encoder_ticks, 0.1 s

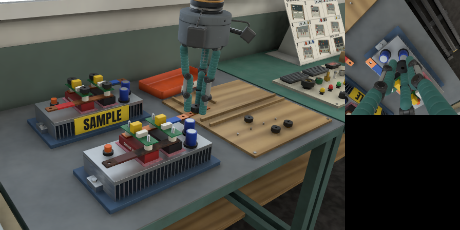R joints 29 38 24 116 -11 47 -84, 324 -375 159, 1 1 -100, -6 100 1, 22. Torso joints 803. Camera 829 139 494, -58 -68 -45, -78 63 6
2381,2484,2317,3369,1923,2581,1091,22,803

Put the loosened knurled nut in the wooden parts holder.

2416,2534,2296,3452,1932,2515,1041,13,803
